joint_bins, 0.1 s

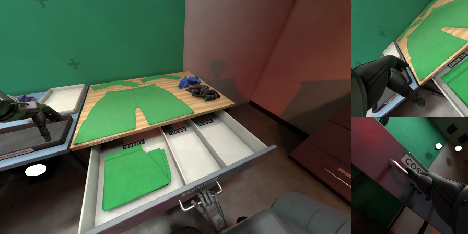R joints -42 46 -44 119 -116 -66 126, 242 -178 11, 84 6 -54, 53 4 84, 0, tips 55 80 67, 20 68 89, 4 70 93, -11 66 89, -31 55 77. L joints 127 60 -115 110 81 -67 52, 537 262 312, 0 0 -100, -100 0 0, 81, tips 13 10 103, 18 -89 104, 3 -90 105, -11 -90 102, -24 -88 86. Torso joints 546. Base. Head -20 40. Camera 132 -28 596, 72 -26 -65, -34 -94 0

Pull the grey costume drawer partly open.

127 128 127 127 126 126 128 0 128 128 128 128 128 128 128 128 128 128 128 128 128 128 128 128 128 128 128 128 128 128 255 128 128 128 128 128 128 128 128 128 128 128 128 128 128 128 128 128 128 128 128 128
